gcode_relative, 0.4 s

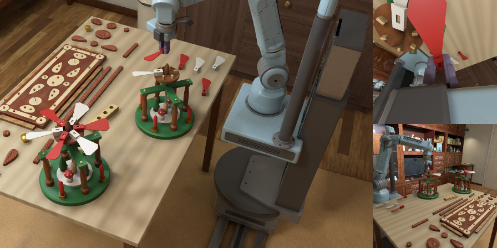R 420 272 264, -2 -5 -100, 91 -42 0, 15. Base. Camera -42 1494 1163, 20 -69 -69, -93 -35 8

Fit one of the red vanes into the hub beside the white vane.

G91 G1 X-26.5 Y70.6 Z25.9 A-1.1 B0.5 C18.9 S0.0
